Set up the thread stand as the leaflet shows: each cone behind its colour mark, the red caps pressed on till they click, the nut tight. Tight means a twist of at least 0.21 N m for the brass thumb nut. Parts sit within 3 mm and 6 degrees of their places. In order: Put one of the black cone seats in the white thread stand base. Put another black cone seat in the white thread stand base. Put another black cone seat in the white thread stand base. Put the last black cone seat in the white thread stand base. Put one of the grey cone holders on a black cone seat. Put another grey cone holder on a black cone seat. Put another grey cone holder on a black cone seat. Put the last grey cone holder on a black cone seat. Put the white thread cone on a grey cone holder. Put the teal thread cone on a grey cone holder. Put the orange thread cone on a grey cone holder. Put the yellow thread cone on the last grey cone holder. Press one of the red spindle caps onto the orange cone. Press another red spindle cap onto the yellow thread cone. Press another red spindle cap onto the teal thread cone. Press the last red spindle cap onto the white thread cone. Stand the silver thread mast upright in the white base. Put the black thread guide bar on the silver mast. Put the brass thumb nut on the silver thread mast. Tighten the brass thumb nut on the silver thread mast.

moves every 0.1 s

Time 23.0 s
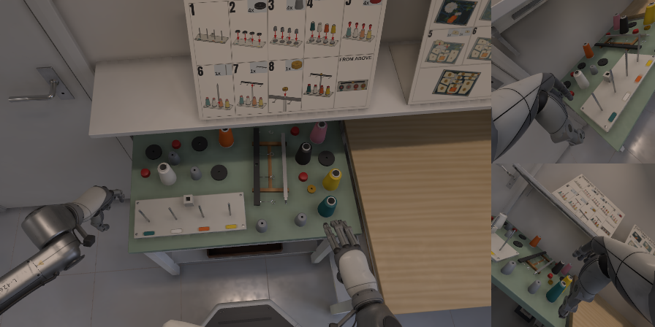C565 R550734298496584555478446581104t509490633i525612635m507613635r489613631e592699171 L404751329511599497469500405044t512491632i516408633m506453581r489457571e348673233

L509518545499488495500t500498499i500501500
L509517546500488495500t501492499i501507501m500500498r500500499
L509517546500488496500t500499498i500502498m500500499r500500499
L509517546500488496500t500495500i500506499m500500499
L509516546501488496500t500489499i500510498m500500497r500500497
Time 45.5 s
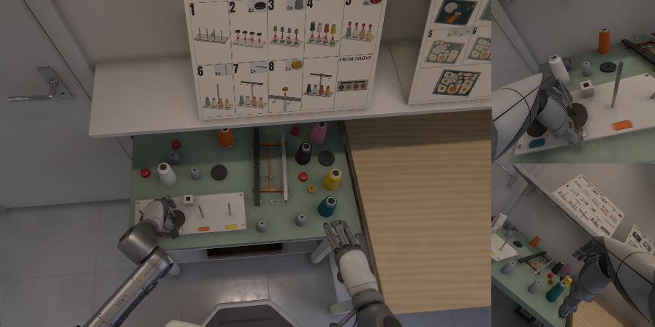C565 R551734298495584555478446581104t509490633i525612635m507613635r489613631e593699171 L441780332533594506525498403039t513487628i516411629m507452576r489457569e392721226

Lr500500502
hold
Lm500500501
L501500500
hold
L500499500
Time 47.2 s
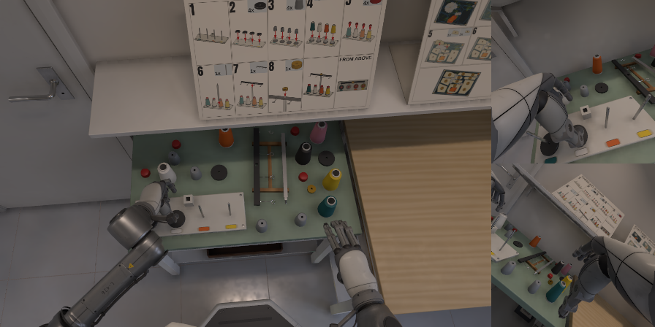C565 R550733297496584555478446581104t509490633i525612635m507613635r489613631e593699171 L446756337534594504515498401041t513489630i516409632m507453580r489457571e384716237

L533507540501517499500
L533513543501518500500
L532516543501519500500
L531519542501519500500
L530522540501518500500
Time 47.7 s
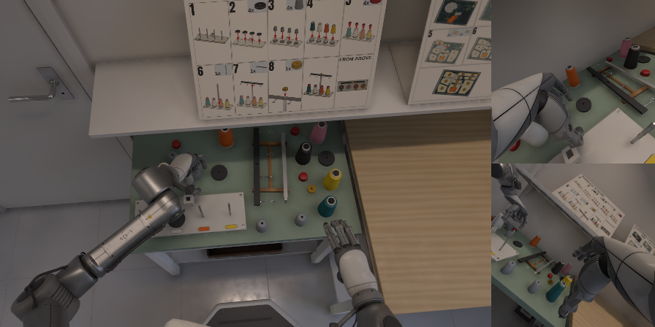C565 R551734298496584555478446581104t509490633i525612635m507613635r489613631e592699171 L464764360533594492481498402041t513488630i516409632m507453580r489457571e390711267

L528527534501517500500
L522531528501516499500
L513527517502511499500
L505519507502506500500
L501511501501503500500
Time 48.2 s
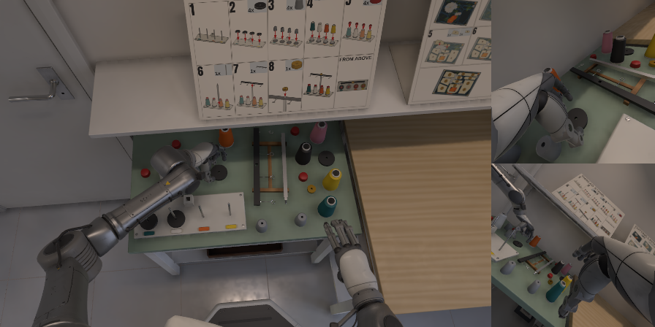C565 R551734298495584555478446581104t509490633i525612635m507613635r489613631e592699170 L474778372531594485458500409041t513488630i516409632m507453580r489457571e401704286

hold
hold
hold
L499505498
L499511497
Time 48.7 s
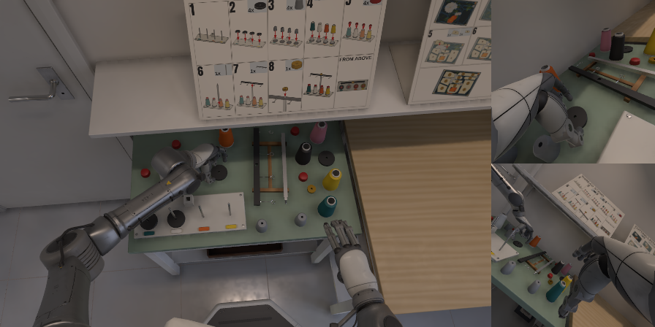C565 R551734298495584555478446581104t509490633i525612635m507613635r489613631e592699170 L474781372531594485457500410041t513488630i516409632m507453580r489457571e402704287

L500512498
L500510499t500498498i500502498
L500507499t501494494i500505495
L500504499t502491493i500508492
L500502499t502490495i501509494
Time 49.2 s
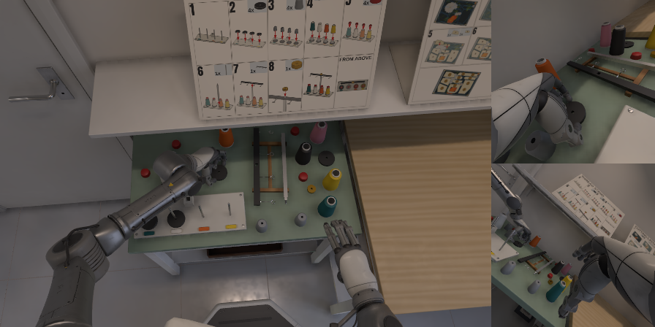C565 R551734298495584555478446581104t509490633i525612635m507613635r489613631e592699170 L474785371531594485457500410032t514482624i516415626m507453580r489457571e404705287

L500501499t501492498i501510497
Lt500497501i500499500
Lt499501503i500504499m500500499r500500499
Lt499495503i501508498m500500496r500500497
Lt500492501i502512497
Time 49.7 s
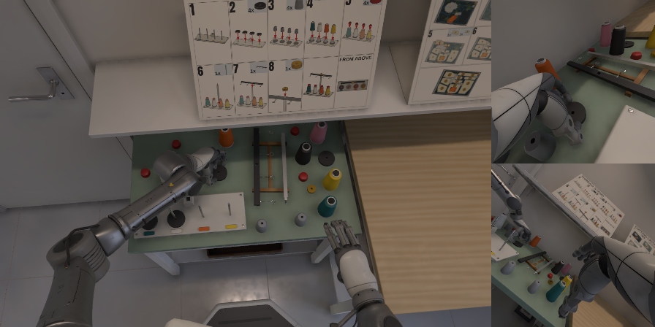C565 R551734298495584555478446581104t509490633i525612635m507613635r489613631e592699171 L474785372531594485457500410028t514480625i516419624m507453579r489457570e405706287

L499501499t500496501i501506499m500500496r500500497
Lt499499500i500503499m500500497r500500497
Lm500500497r500499497
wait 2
L500500498
L500499498
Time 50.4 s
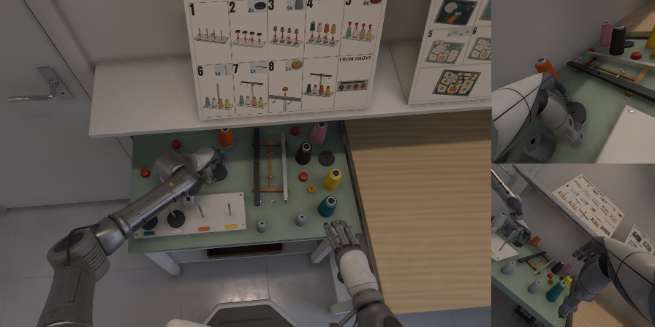C565 R551734298495584555478446581104t509490633i525612635m507613635r489613631e592699171 L474785372531594485457500410028t514481626i516419624m507453573r489456565e405705287

L499498499t500498500i501505499m500500501r500500501
L499497499t501496497
L500495499
L500492498t501494497
L499486495500502500500t501493498i500505499m500500499r500500499
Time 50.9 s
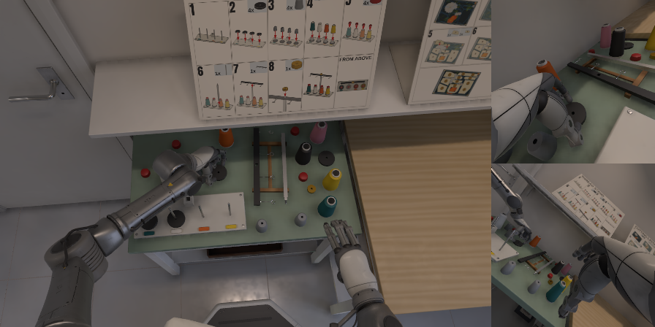C565 R551734298495584555478446581104t509490633i525612635m507613635r489613631e592699170 L474783371531594485457500410029t514481624i517420624m507453574r489456566e403705286

L499480489500505500500t501492498i501507499r500499498
L497472481500509499500
L496466472500514499500t501491498i501509498m500499498r500499498e465478500
L495462468500517499500t501490498i501511497e462472502
L494461466500517499500t501489498m500499497r500500498e464469503
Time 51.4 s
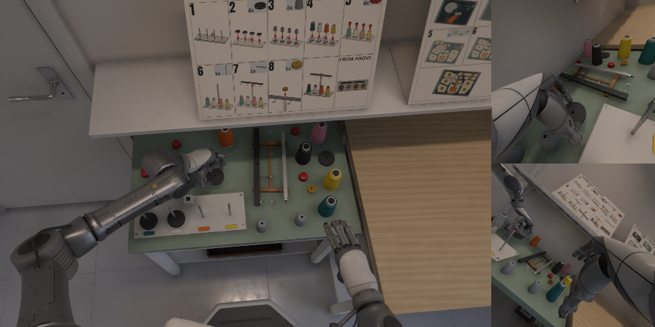C565 R551734298495584555478446581104t509490633i525612635m507613635r489613631e592699170 L472770362528594482443501418029t514481623i517419624m507452572r489455564e388697285

L494460466500518500500t501488498i501512497e467467503
L492459466499519500500t502487497i502513496m500500498r500499498e471467503
L490462464499519500500e472467501
L488467464499517500500
L487479466498516500500t502487497m500500498r500500499
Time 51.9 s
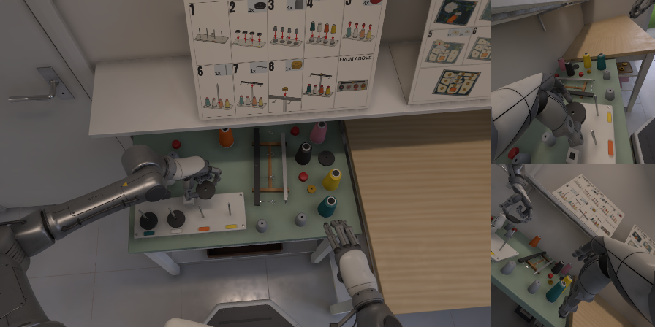C565 R551734298495584555478446581104t509490633i525612635m507613635r489613631e593699171 L466749341520595475418502443029t514481623i517419624m507452569r489454561e371681284

L488491471497515500500
L492503481497511500500
L497510491498508500500
L500509497
L500503499
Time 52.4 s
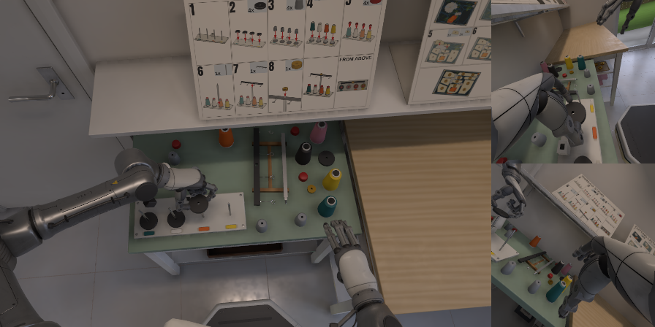C565 R550734298495584555478446581104t509490633i525612635m507613635r489613631e593699171 L462750333514594469409500458029t514481623i517419624m507452567r489454560e369678284

hold
hold
hold
hold
L500504499
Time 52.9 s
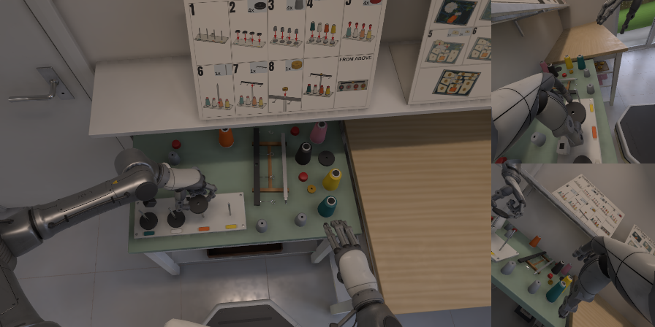C565 R550733298495584555478446581104t509490633i525612635m507613635r489613631e593699171 L462750333514594469409500458029t514481623i517419624m507452567r489454560e369678284

L500508499
L500509499
L500507499
L501504499
hold
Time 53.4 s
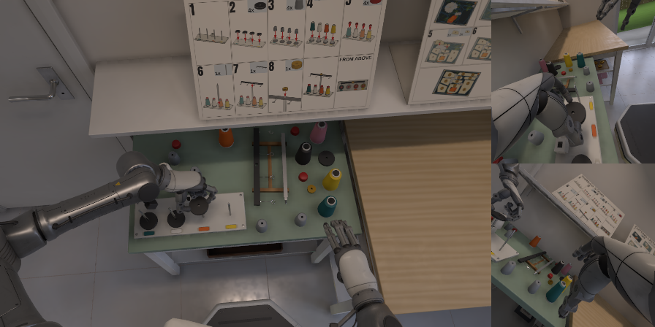C565 R550734298495584555478446581104t509490633i525612635m507613635r489613631e593699171 L462754333514594469409500458029t514481623i517419624m507452567r489454560e370680283

hold
hold
L500507499
L500517499
L500526499
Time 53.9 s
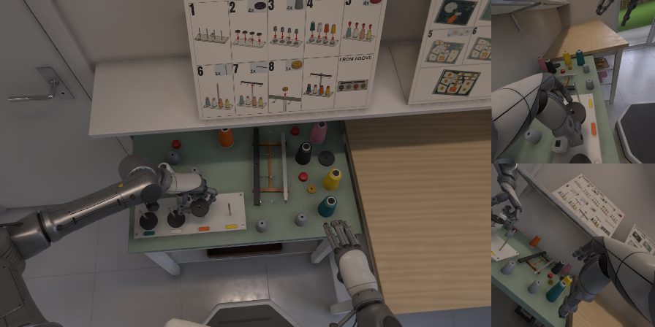C565 R550734298495584555478446581104t509490633i525612635m507613635r489613631e593699171 L462759333514594469409500458029t514481623i517419624m507452567r489454560e371682283

L500532499
L500536499
L500536499
L500530499
L500524499
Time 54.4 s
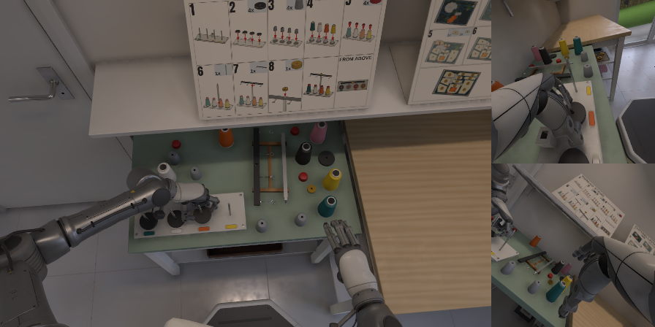C565 R551734298495584555478446581104t509490633i525612635m507613635r489613631e593699171 L462777332515594468409500458029t514481623i517419624m507452567r489454560e378691282

L500517499
L500512499t502490498i501510497
Lt500497499i500504499
L500499499t500500501i500500501
L500496499t500501501i500499501
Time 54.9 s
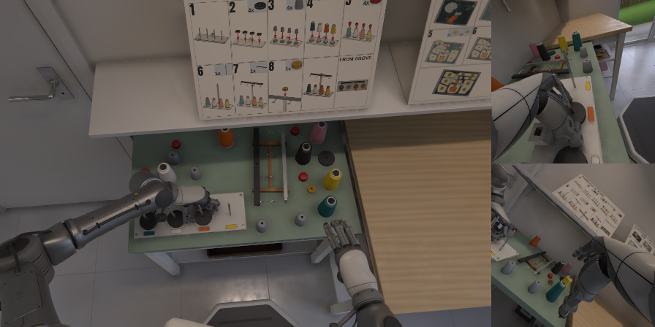C565 R551734298495584555478446581104t509490633i525612635m507613635r489613631e593699171 L462781332514594469409500458029t514481623i517419625m507452567r489454560e381694282

L500496500t499501502i500498502
Lt499504503i500496503m500501503r500501503
Lt499505504i500494504m500501506r500501506
Lm500501506r500501506
Lt500503501m500500507r500501506
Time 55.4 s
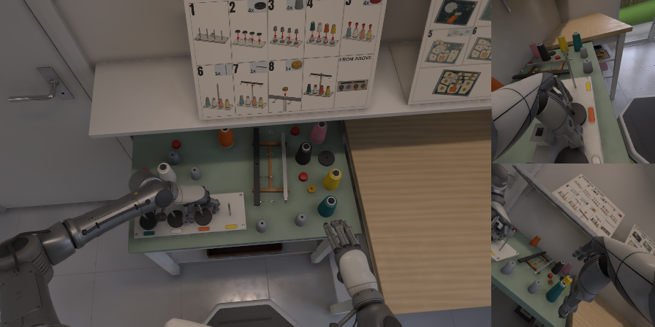C565 R551734298495584555478446581104t509490633i525612635m507613635r489613631e593699171 L462781333514594469409500458037t513486628i516412629m507453574r489455566e380694282

Lt500502500i500499500m500500507r500501505
Lt500501500r500501504
hold
Ri499500500m500493500r500498500 L500499499
Ri496500500m499472494r499479500
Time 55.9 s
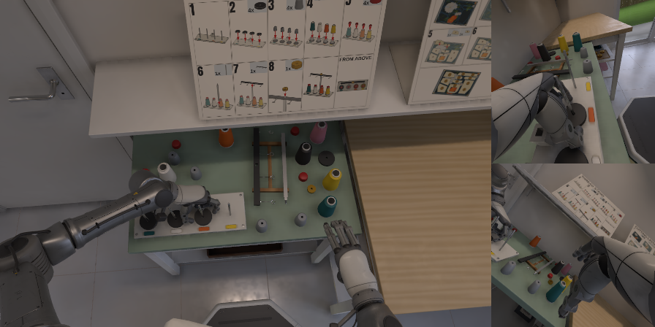C565 R551734298495584555478446581104t509490633i524612635m506608635r489611631e593699171 L462781333514594469409500458039t513487628i516411629m507453580r489456571e380694282

Ri493500500m499446474r499445485
Ri493500499m500445451r500438458
Rm501467458r501457444
Ri498502499m501490477r502485458
Rm501498492
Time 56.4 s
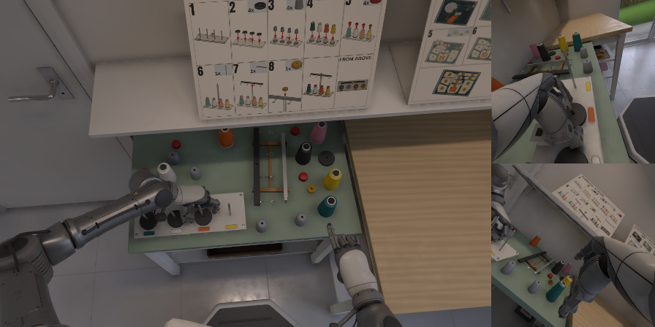C565 R551734298495584555478446581072t509490633i517609635m506548586r489543575e593699171 L462781333514594469409500458039t513487628i516411629m507453580r489456571e380694282

Rm500499494r501500494
R501500500t501504501i499500500r500500498 L500498499
R504501508499500500500t501507501i500496500 L500491499
R507503517498499501500t502509500i500493500 L500481499e492488504
R512508529496499503500t501510500i500491500 L501470500
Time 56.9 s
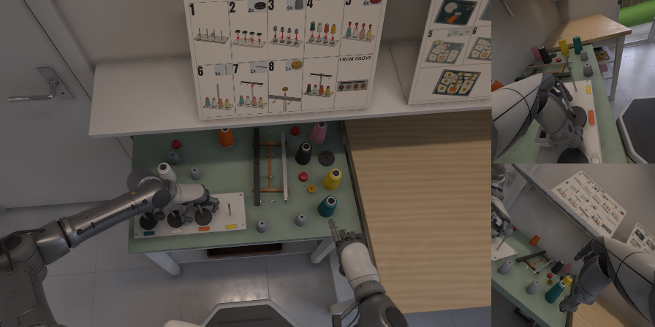C565 R552735303494585553478447582060t510499634i516603635m506547580r489543572e598701176 L462775332514594469409500458039t513487628i516411629m507453580r489456571e378691282

R516512539495499503500t502510500i500491500 L501461500
R518514544494498503500t502510497i500490497 L500456499
R518515545494498503500t500506500i500496501e539501561 L499454498499498500500
R518515545494499503500t501520499i501481499m500500497r500501497 L492457491499493500500
R517516545493499503500t501502498i500498497m500501500r500501500 L483462484500488499500
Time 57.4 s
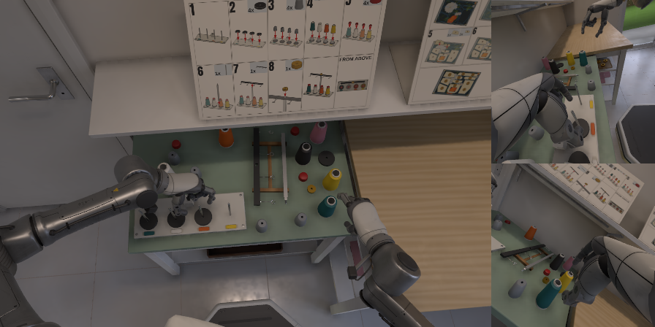C565 R562744328486590542479456587032t513517633i517584635m506547579r489544570e618704206 L460752331516594470412499452039t513487628i516411629m507453580r489456571e368680281

R516516545493499503500t500509498i500491499m500500499r500500499 L475470480500487499500
R516515545494500503500t500515496i501486498m500500497r500500498 L472479480500488500500
R516515546494500503500t499496500i500503500m500500501r500499501 L477490485499491500500
R515516547493500503500t499501499i501498498m501500500r500500499 L484498489499494499500
R514518547493500503500t499507498i501493497m500500497r500501497 L492501495
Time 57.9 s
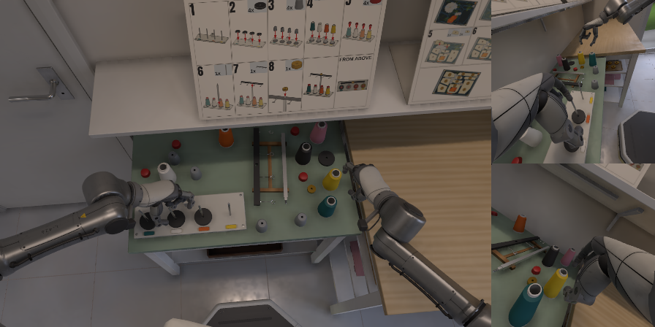C565 R571754353480593530481466592027t514521631i517581633m507547579r489544569e627700236 L449745323522594474422500437039t513487628i516411629m507453580r489456571e356673266

R513518547492500502500t500516496i501484496m500500496r500500497 L497501498499499500500
R510518547492501502500t500510498i501492498m500500497r500500497
R507519546491502503500t497482501i499519501m500500505r500499504
R501522544489502504500t498486499i499510495m500501504e490484563
R493525541488503505500t499491493i498508493m500500504e484484564
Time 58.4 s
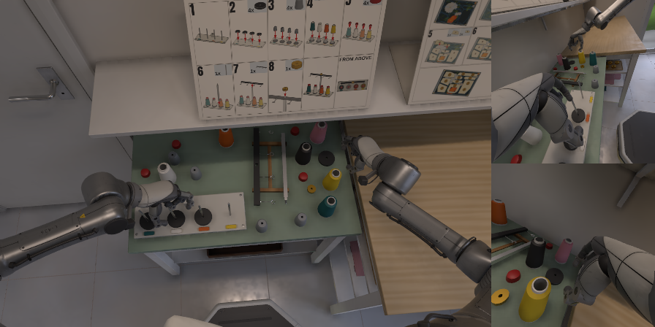C565 R574765376474595515484480597029t514519630i517582630m507547579r489543570e626693268 L449745323521594473422499437039t513487628i516411629m507453580r489456571e355673265

R483527530487505505500t500499496i499503496e477492555
R476526518487505505500t499494501i499509504e473499542
R477521507490504504500t498491506i500509507
R482515500493503502500
R490508498
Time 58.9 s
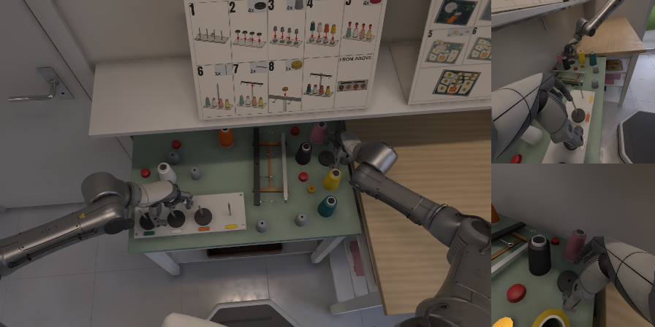C565 R563779385466594498492500600042t512511630i516591632m507547580r489543571e615692287 L448745323521594473422500437039t513487628i516411629m507453580r489456571e355673265

hold
R500500498500500500500
hold
L500499499
R500499499
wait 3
R499498498
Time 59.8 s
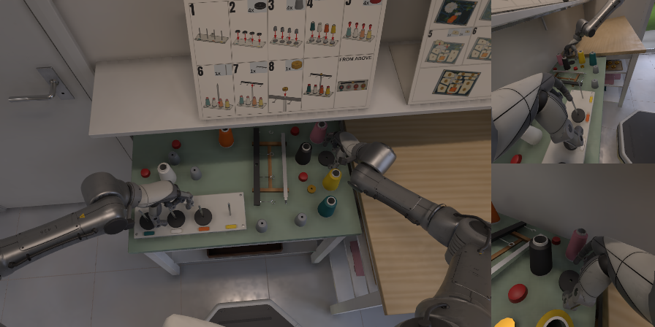C565 R563779385466594497492500600042t512511630i516591632m507547580r489543571e614692288 L449745323521594473422500437039t513487628i516411629m507453580r489456571e355673265

hold
R500499499
hold
hold
R499505500
R499511500
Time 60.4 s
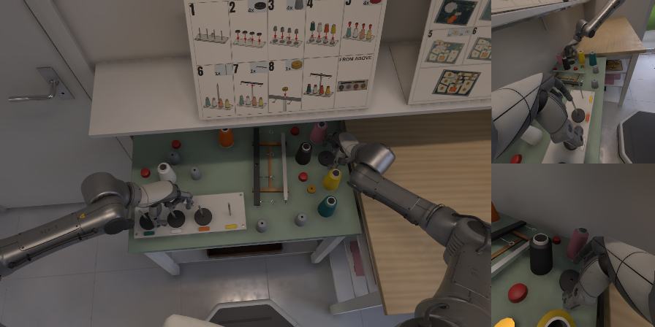C565 R563781385466594497492500600042t512511630i516591632m507547580r489543571e614693288 L449745323521594473422500437039t513487628i516411629m507453580r489456571e355673265

R499512500
R499510499t500502498i500498498
R500507499t501505495i500495495
R501504499t502508492i500492492
R500501499t502509494i500491494
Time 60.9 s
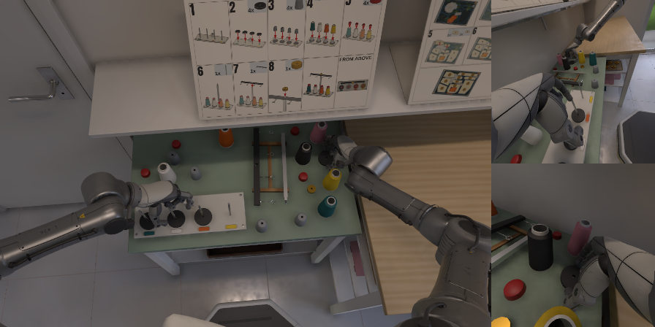C565 R563785385466594497492500600031t514518624i516583625m507547580r489543571e611695289 L449745323521594473422500437039t513487628i516411629m507453580r489456571e355673265

R500501499t502509497i501490497
Rt501507499i500501500
Rt499501503i500497499
Rt500503502i501494498m500500497r500501497
Rt499501501i501494498r500500497
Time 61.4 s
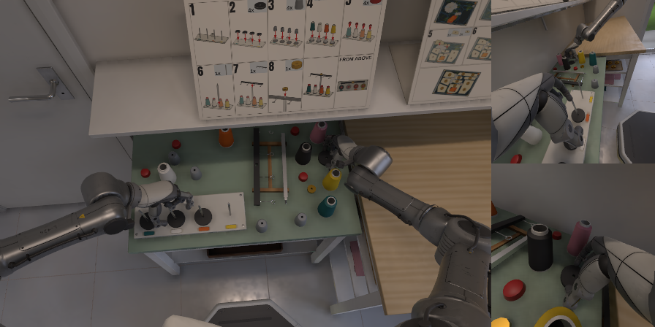C565 R563785385466594497492500600028t514520625i517581624m507547578r489544569e610695289 L448745323521594473422500437039t513487628i516411629m507453580r489456571e355673265

Rt500502500m500500496r500500497
Rt500502500m500500497r500501498
Rt500503500r500501498
Rt500503500
hold
Rt500504500m500500499r500500499
R500500498
R500499498t500505500i501494499m500501498r500500498
R500498498t500507499i501492499m500501498r500501498
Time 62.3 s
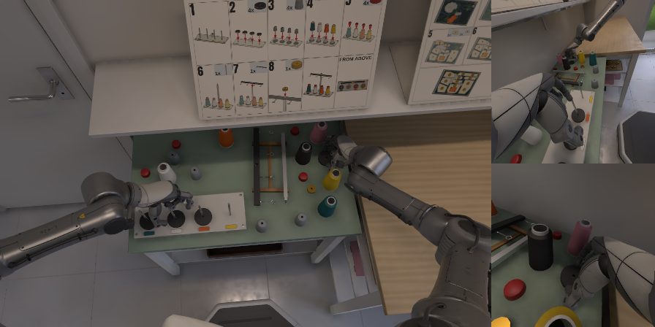C565 R563785385466594497492500600028t514520625i517581623m507547574r489544565e611695289 L448745323522594473422500437039t513487628i516411629m507453580r489456571e355673265

R500496499t500508498i501491498m500501498
R499494499t500509498i501490498m500500498r500501499
R499491499t501510497i501489497m500500498r500500498
R500485498t501511497m500500498r500500498
R500478498t501512497i502488497m500500498r500501498
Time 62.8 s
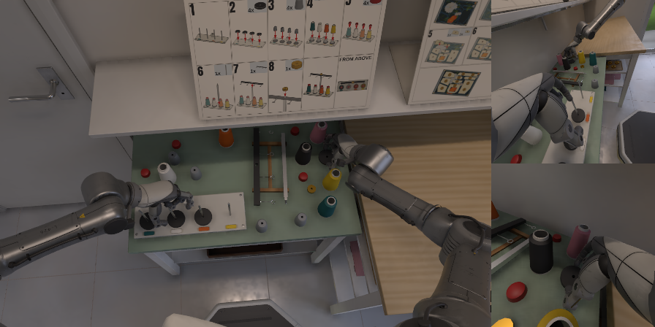C565 R563781385466594497492500600029t514519624i517580624m507548570r489545562e613694288 L448745323521594473422500437039t513487628i516411629m507453580r489456571e355673265

R497467498t501512497
R495458498t501512497m500501498
R489453495t501512497r500500499
R482453493
R473459489e507489503
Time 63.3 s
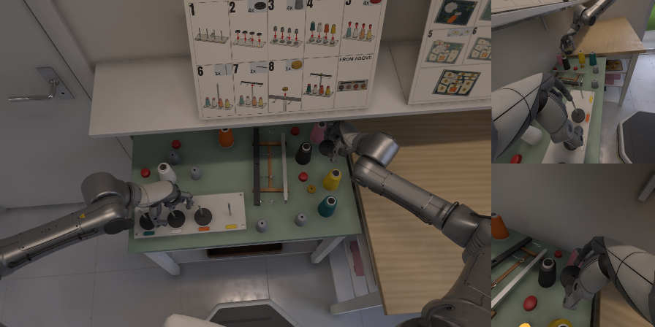C565 R558760383466594498493500600029t514519624i517581624m507549568r489546560e621687286 L449745323521594473422500437039t513487628i516411629m507453580r489456571e355673265

R465467485e501496504
R458477481e493506503
R455485477500499500500e488513502
R455490475500498500500
R456492473500498501500
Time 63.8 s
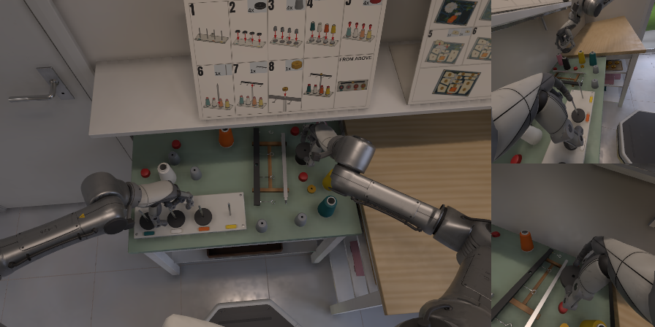C565 R536748373467594498492499600029t514519624i517581624m507549568r489546560e618690286 L448745323521594473422500437039t513487628i516411629m507453580r489456571e355673265

R457493472500498501500
R458494470500498500500
R458494469500498500500
R458495469e479517501
R458497468e476518501
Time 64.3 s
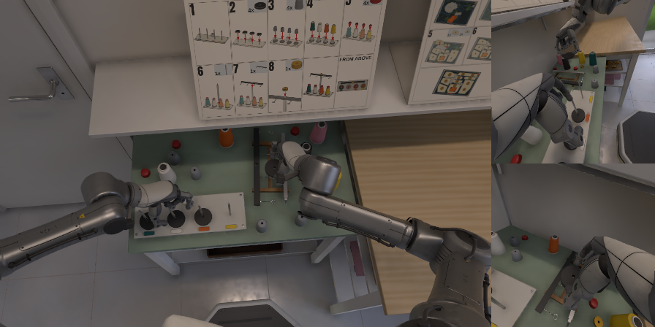C565 R513745357466594497489499599029t514519624i517581624m507549568r489546560e608701285 L448745323521594473422500437039t513487628i516411629m507453580r489456571e355673265

R459498469e473521499
R459500469e470522497
R460502468500501500500e468521496
R462504469500502500500e466521495
R465506472499502500500e467519494
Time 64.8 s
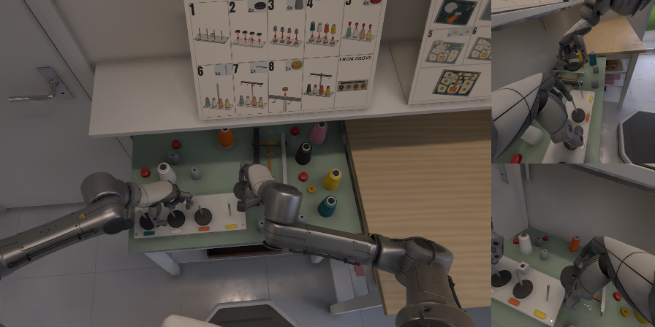C565 R490746341466594498491499600029t514519624i517581624m507549568r489546560e592713283 L448745323522594473422500437039t513487628i516411629m507453580r489456571e355673265

R474509480e475514494
R484509487500501500500e484509495
R493506493
hold
hold
